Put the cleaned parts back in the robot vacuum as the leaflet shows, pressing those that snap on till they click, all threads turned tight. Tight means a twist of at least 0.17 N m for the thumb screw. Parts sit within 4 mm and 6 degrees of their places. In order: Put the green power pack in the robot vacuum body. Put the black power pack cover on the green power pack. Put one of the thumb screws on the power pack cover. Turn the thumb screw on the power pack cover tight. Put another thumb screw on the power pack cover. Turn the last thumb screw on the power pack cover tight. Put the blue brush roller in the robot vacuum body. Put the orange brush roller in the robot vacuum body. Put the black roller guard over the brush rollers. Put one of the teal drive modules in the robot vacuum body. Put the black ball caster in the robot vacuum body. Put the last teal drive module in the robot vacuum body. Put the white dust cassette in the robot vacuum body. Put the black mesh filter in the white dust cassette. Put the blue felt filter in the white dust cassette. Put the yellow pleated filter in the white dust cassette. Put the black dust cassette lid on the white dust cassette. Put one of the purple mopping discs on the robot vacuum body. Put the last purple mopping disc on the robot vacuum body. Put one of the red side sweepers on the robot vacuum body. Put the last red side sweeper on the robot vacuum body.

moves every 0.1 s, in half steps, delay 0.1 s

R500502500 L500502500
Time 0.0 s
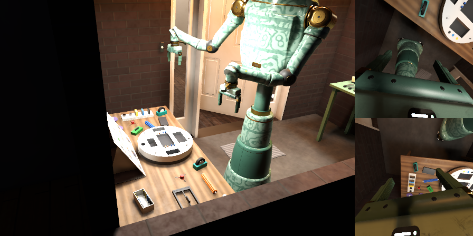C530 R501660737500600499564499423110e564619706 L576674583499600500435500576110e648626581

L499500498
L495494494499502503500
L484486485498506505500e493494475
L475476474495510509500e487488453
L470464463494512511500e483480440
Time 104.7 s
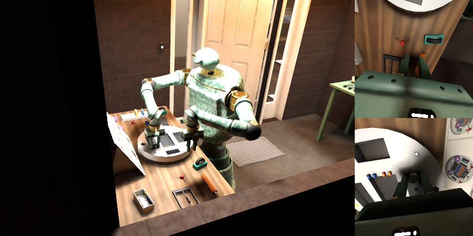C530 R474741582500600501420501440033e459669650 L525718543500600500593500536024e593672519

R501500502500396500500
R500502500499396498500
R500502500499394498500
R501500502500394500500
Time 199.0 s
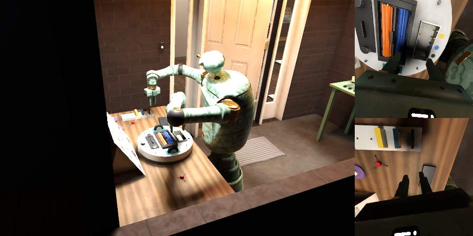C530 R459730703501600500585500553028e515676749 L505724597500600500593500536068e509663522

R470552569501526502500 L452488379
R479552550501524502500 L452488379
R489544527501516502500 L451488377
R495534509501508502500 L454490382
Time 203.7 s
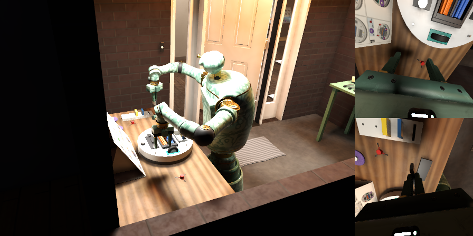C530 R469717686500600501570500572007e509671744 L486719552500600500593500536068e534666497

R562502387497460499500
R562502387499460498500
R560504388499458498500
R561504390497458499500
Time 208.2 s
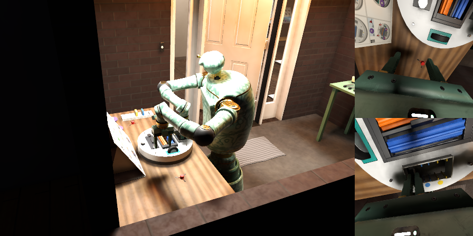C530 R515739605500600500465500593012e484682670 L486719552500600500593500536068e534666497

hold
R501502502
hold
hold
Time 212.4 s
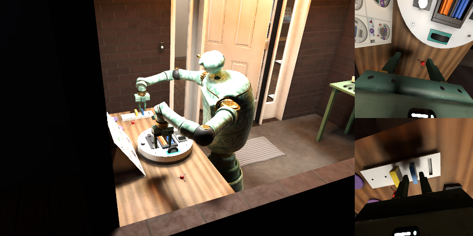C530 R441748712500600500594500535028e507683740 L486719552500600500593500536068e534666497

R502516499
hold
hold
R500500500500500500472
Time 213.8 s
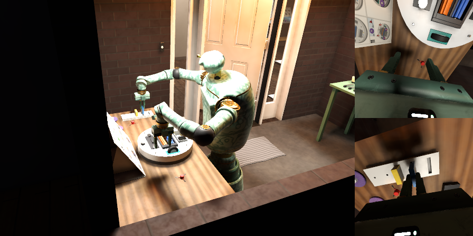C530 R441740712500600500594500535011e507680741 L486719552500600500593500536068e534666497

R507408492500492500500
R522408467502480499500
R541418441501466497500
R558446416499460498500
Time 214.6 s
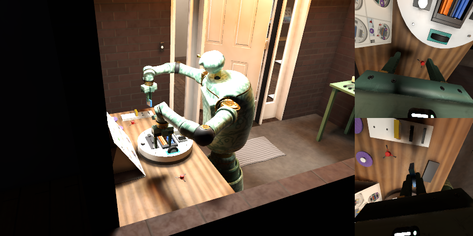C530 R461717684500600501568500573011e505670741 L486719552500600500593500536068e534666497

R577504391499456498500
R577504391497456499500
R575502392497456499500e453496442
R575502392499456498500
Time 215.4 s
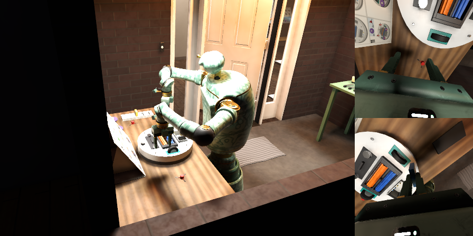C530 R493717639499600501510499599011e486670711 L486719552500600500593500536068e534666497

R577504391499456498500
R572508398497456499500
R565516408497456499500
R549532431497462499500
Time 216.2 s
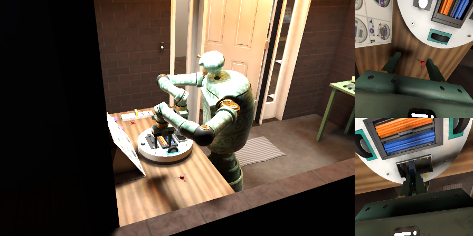C530 R512727612500600500464500593011e482674678 L486719552500600500593500536068e534666497

hold
R502502499
R500502500
hold
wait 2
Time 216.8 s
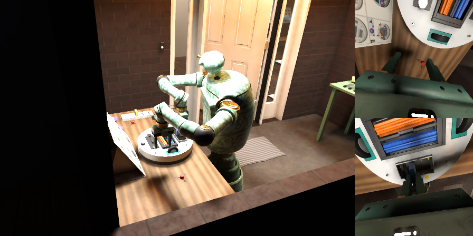C530 R512728612500600500464500593011e482675678 L486719552500600500593500536068e534666497

R500510500
R500518500
R501520502
R501518502
R501518502
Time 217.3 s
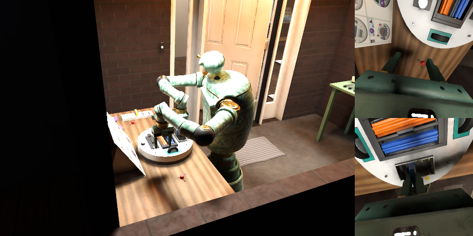C530 R512731612500600500464500593011e482677678 L486719552500600500593500536068e534666497

R500520500
R500514500
hold
hold
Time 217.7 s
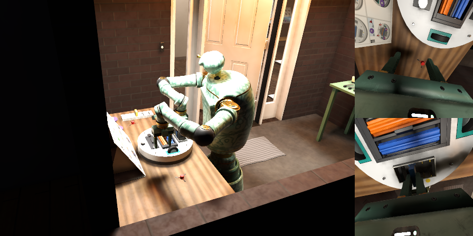C530 R512734612500600500464500593011e482678678 L486719552500600500593500536068e534666497

R503514501
R503524501
R500526500
R500522500
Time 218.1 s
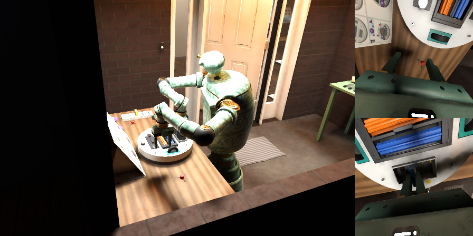C530 R512737612500600500464500593011e482680678 L486719552500600500593500536068e534666497

R500518500
R502512499
hold
hold
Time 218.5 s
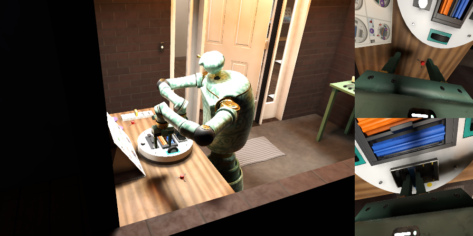C530 R512740612500600500464500593011e483682678 L486719552500600500593500536068e534666497

R501504502500500500513
hold
hold
hold
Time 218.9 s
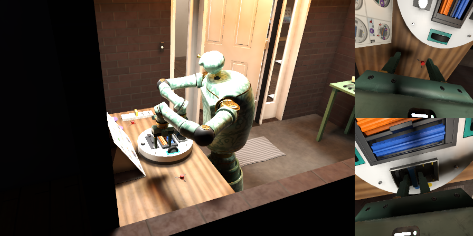C530 R512740612500600500464500593024e483682679 L486719552500600500593500536068e534666497

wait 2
R502476499500500500504
R497452504
R481440525500506500500
R459444550500516500500
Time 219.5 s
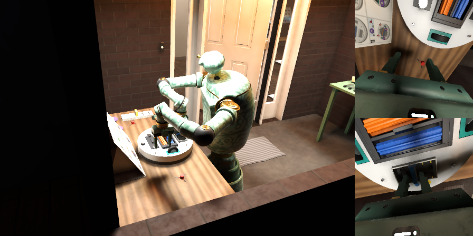C530 R511733613500600500465500594028e482676681 L486719552500600500593500536068e534666497

R437464574499526498500
R424488588500534500500
R421500595500540500500
R421502595502542499500
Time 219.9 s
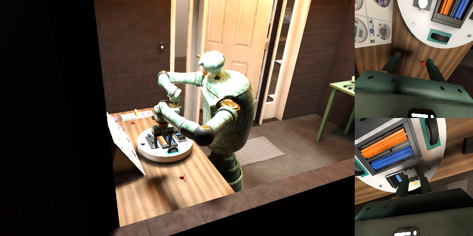C530 R497726629500600499485501599028e484673704 L486719552500600500593500536068e534666497

R420504597502542499500
R420504597503540501500
R420504597503540501500
R419504595503542501500
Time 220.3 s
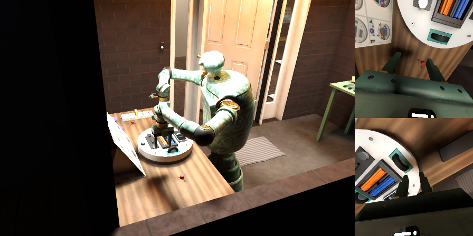C530 R480726649501600499516501599028e492672723 L486719552500600500593500536068e534666497

R419504595501542502500
R419504595501540502500
R418504598503540501500
R418504598503542501500
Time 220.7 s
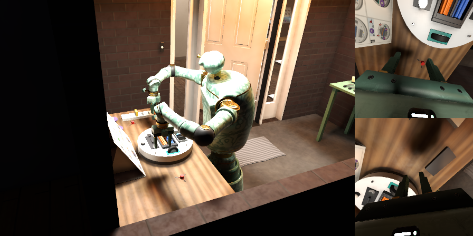C530 R462727670500600499544501590028e499672734 L486719552500600500593500536068e534666497

R419504595501542502500
R419504595501542502500
R419508595503540501500
R421514595503540501500
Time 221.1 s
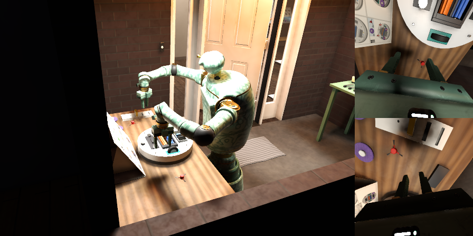C530 R444727690500600499570500572028e501672736 L486719552500600500593500536068e534666497

R431532583503542501500
R443550567501542502500
R463564544501538502500
R480566523503534501500
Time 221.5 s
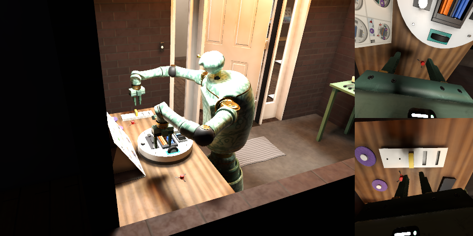C530 R431734706501600499588500547028e498677732 L486719552500600500593500536068e534666497

R493552508503522501500
R498536501
R500520500501502502500
R500510500
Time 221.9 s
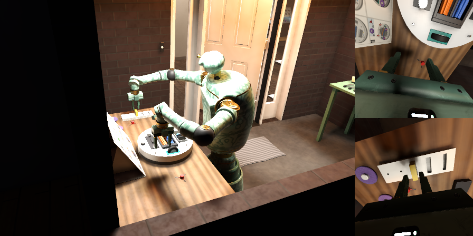C530 R429744708501600500593499536028e497681730 L486719552500600500593500536068e534666497

hold
hold
hold
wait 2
R502514499500502500500
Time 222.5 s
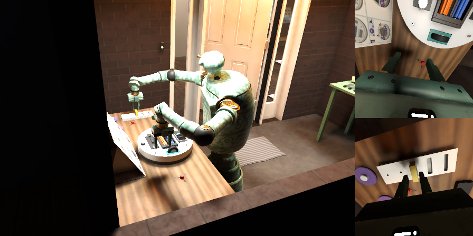C530 R429744708500600500594500535028e497681730 L486719552500600500593500536068e534666497

R504526498
R502530499
R501524502
R502514499
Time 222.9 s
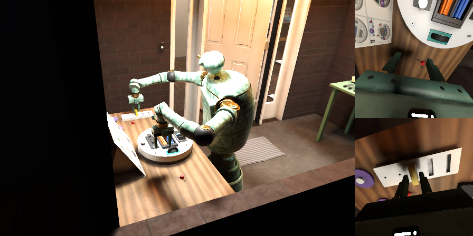C530 R429750708500600500594500534028e497683730 L486719552500600500593500536068e534666497

R502506499
hold
hold
R500502500500500500472
hold
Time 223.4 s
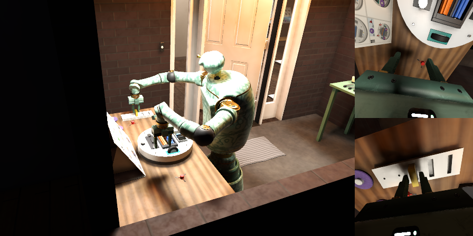C530 R429750708500600500594500535025e497684729 L486719552500600500593500536068e534666497

hold
hold
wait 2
R502486499
R502470499
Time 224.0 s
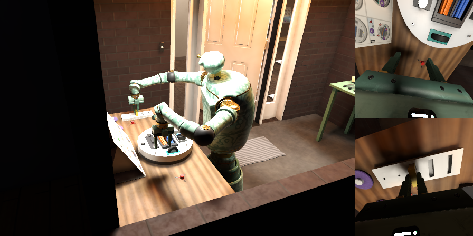C530 R429749707500600500594500535015e497683730 L486719552500600500593500536068e534666497

R501452502
R501440502500496500500
R502422499500482500500
R506410495500470500500
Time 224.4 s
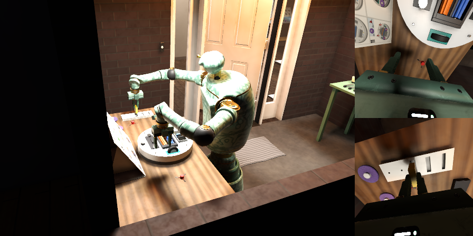C530 R429736708500600500592500540015e498677732 L486719552500600500593500536068e534666497

R524406476500464500500
R542416454500462500500
R562442429499460498500
R577474415501462497500
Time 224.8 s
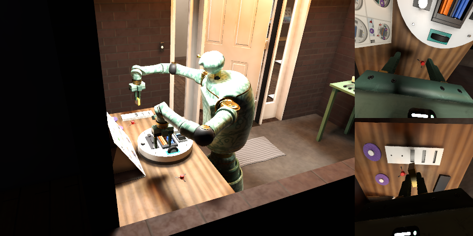C530 R437718698499600500577501564015e500668735 L486719552500600500593500536068e534666497

R585492407501460497500
R586500405499460498500
R588502404497460499500
R588502404499460498500
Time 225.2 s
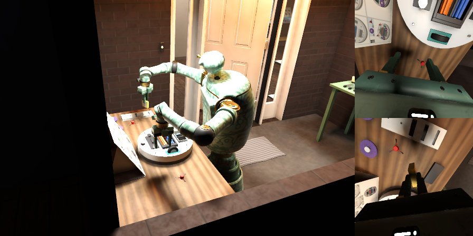C530 R455717679499600501555500583015e501668736 L486719552500600500593500536068e534666497

R588504404499460498500
R588504404498460496500
R586502405498460496500
R588502404499460498500
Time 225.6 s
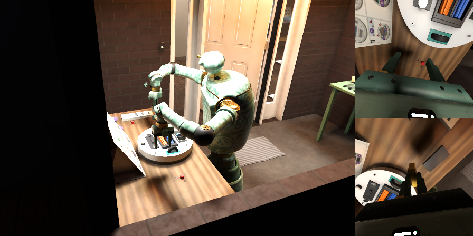C530 R474717659500600501528499596015e495668728 L486719552500600500593500536068e534666497

R588504404499460498500
R588502404497460499500
R588502404497460499500
R586504405499460498500
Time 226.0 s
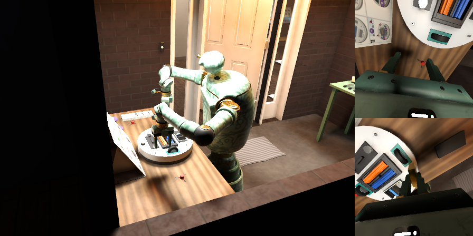C530 R492717639499600501499499600015e486668711 L486719552500600500593500536068e534666497

R582510411499460498500
R573518420497460499500
R554532441497466499500
R536544463499474498500
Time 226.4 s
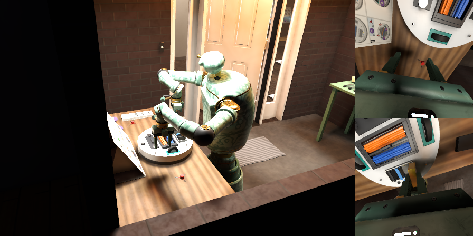C530 R507720624499600501471499596015e482669691 L486719552500600500593500536068e534666497

R518544481499484498500
R507534492
R502520499
hold
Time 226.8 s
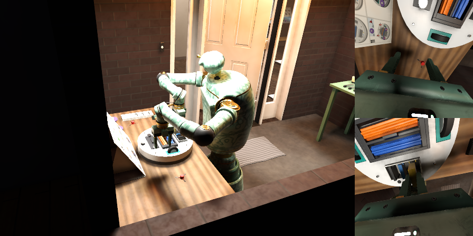C530 R509727621500600500464500593015e482673688 L486719552500600500593500536068e534666497

hold
hold
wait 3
R501512502
R501520502
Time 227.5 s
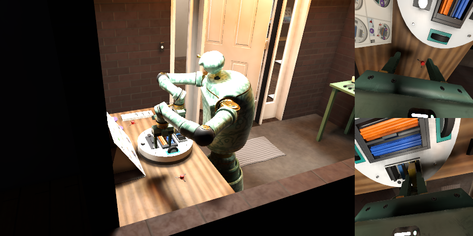C530 R509728621500600500464500593015e482674688 L486719552500600500593500536068e534666497

R501520502
R501516502
R500518500
R500520500
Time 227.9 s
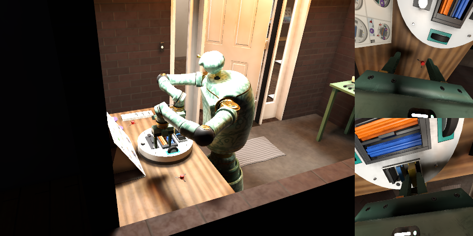C530 R509732621500600500464500593015e482676689 L486719552500600500593500536068e534666497

hold
hold
R503502501
hold
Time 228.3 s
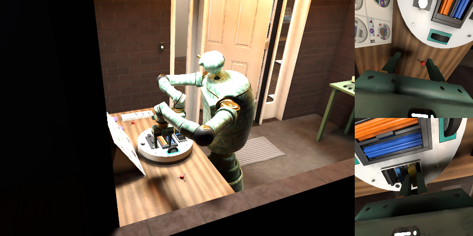C530 R509734621500600500464500593015e482677689 L486719552500600500593500536068e534666497

R500504500
R500512500
R500524500
R500526500
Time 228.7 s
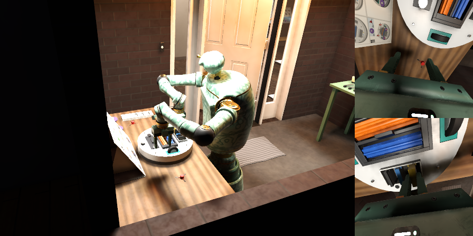C530 R509736621500600500464500593015e482679689 L486719552500600500593500536068e534666497

R503522501
R503516501
R500512500
hold
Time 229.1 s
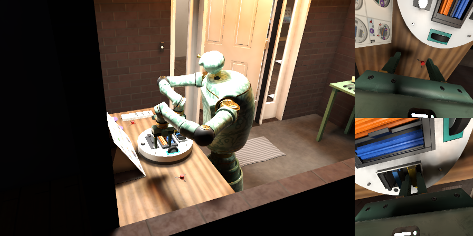C530 R509739621500600500464500593015e482681689 L486719552500600500593500536068e534666497

hold
hold
R501504502500500500510
R501504502500500500507
hold
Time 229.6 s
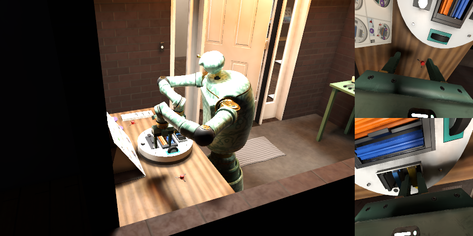C530 R509740622500600500464500593024e482681689 L486719552500600500593500536068e534666497

hold
R502502499
hold
hold
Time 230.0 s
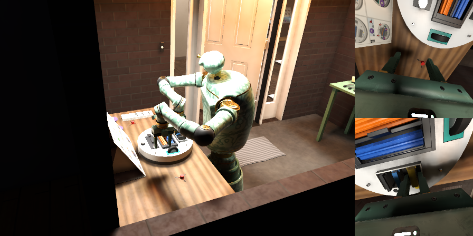C530 R509740621500600500464500593022e482681689 L486719552500600500593500536068e534666497

hold
R500480500
R500456504500502500500
R492444526500510500500
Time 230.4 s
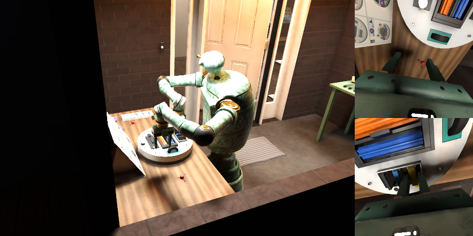C530 R509735622500600500465500594022e482678689 L486719552500600500593500536068e534666497

R481444553500520500500
R469464581500536500500
R461486600500552500500
R459500610500562500500
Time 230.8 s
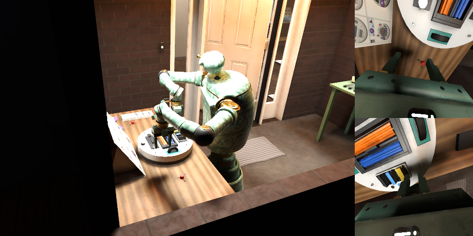C530 R502727637500600500490500599022e485674708 L486719552500600500593500536068e534666497

R458504613502564499500
R459504612502562499500
R458504613502562499500
R458506613502562499500
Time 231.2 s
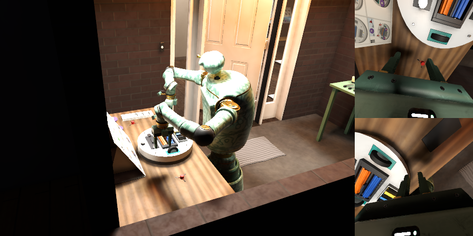C530 R493727661500600500535500594022e499675733 L486719552500600500593500536068e534666497

R457512611500564500500
R459530605501564502500
R466552593503562501500
R475574565503564501500
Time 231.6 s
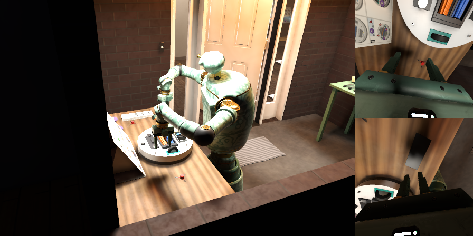C530 R484732682500600499574500568022e515677748 L486719552500600500593500536068e534666497

R487588535502562499500
R495582513500558500500
R499568503501552502500
R502552499501534502500
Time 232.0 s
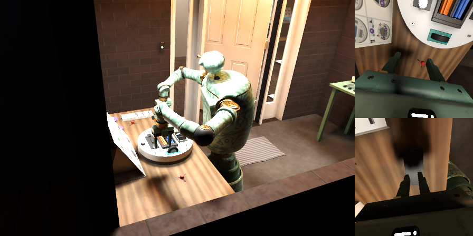C530 R482749687500600500595500530022e518684749 L486719552500600500593500536068e534666497

R502536499501516502500
R500520500
hold
hold
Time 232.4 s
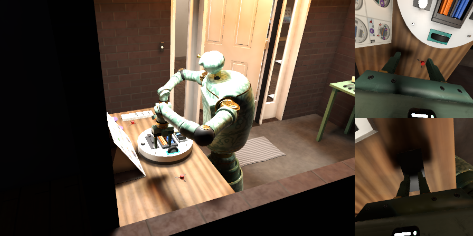C530 R482754687500600500597500523022e518686749 L486719552500600500593500536068e534666497

hold
R503500501500500500540
R503500501500500500540
R500502500500500500540
R500502500500500500522
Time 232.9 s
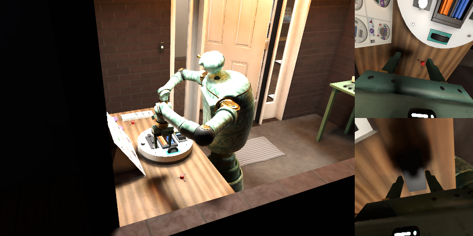C530 R482753687500600500597500523067e518686749 L486719552500600500593500536068e534666497

hold
hold
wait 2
R500516500
R502528499
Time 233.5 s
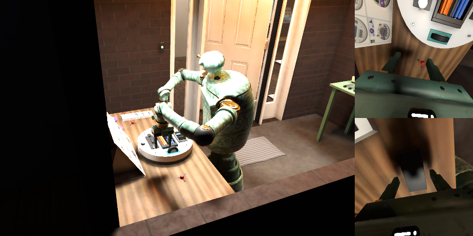C530 R482754687500600500597500523080e518686749 L486719552500600500593500536068e534666497

R502532499
R502526499
R501516502
hold
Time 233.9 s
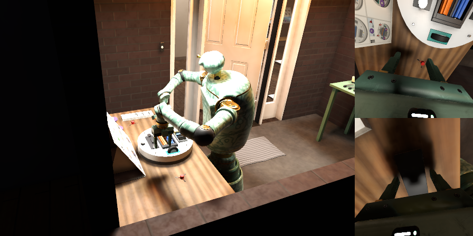C530 R483759687500600500597500523080e518689748 L486719552500600500593500536068e534666497

hold
hold
R502502499500500500460
R502502499500500500460
R502502499500500500460
